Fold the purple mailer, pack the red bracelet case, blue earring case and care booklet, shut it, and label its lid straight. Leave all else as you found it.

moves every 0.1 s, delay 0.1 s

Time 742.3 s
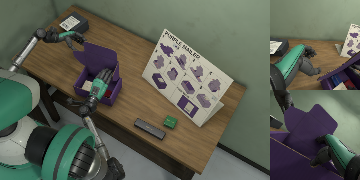C557 R457806463531560574523420555096t515489623i521606624m504606625r487606622l473602603e473783337 L427790504566567466455500411051t515486625i521420625m504420626r488420622l473417610e349762422

L500500500
Rt501493498
Rt501492497
L500501499
Rt501491497 L496500489500501500500
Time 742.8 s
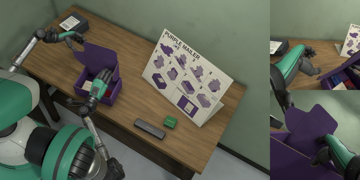C557 R457806463531560574523420556096t514490624i521606624m504607625r487606622l472604602e472784337 L427790503566567466455500411051t515486625i521420625m504420626r488420622l473417610e349762422

L493500479500504500500t500501500i500499500m500499500r500499500l500499500
Rt502491497 L494501476500510500500
L499501478500515500500t500503500i500498500m500498500r500498500l500498500
Rt502490496 L504500481500518500500
Rt502489496 L508500482500519500500t500506500
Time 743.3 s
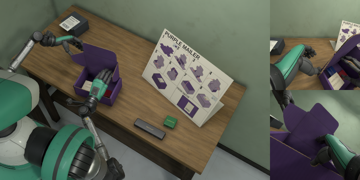C557 R457806463531560574523420555096t515490624i521606624m504606625r487606622l472604602e472784337 L425790493561567458444500417050t515484624i521419625m504419626r488419622l473416610e345765419

L509500483500519500500t500508500i500499500m500499500r500499500
Rt502489496m499501500 L511500484500519500500t501508500i500499500r500499500
Rt502489496 L515500483499516500500t501509500i500497500m500497500r500497500l500497500
Rt502488495 L518500482499512500500t502506500i500499500m500499500r500499500l500499500
L518500484500505500500
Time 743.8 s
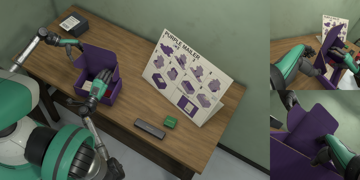C557 R457806463531560574523420555096t514490624i521606624m504606625r487606622l472604602e473784337 L429790483544567440419500441060t513492624i521417625m504417625r488416622l473414610e352760424

Rt503488495 L516500488500498500500t502498500i500503500m500503500r500503500
Rm500502500 L513501491500493500500t502494500i500501500l500503500
Rt503487495 L510500493500492500500t502499500m500505499r500505500l500504500
L507500495500492500500t502492500i501505500m500501499r500504500l500505500
Rm499503500 L506500497499492500500t502494500e490508493
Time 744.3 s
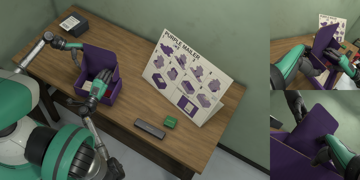C557 R457806463531559574522419555096t515489623i521606624m504605625r487606622l472604602e473784337 L436790478546567442421501439059t513492624i520415625m504419625r488419622l473417610e352764420

Rt503487495 L505500499499491500500t502492500i501507500m500501500r500503500l500503500
Rt503486494m499504500 L505500499500491500500t501494500i501507500m500502500r500503500l500503500
L505500499500491500500i500507500m500503500r500503500l500503500
Rt504486494m500504500 L505500499500492500500t501494500i500507500m500503500r500503500l499503500
L504500499500491500500t501493500i500507500m500504500r500503500l499503500
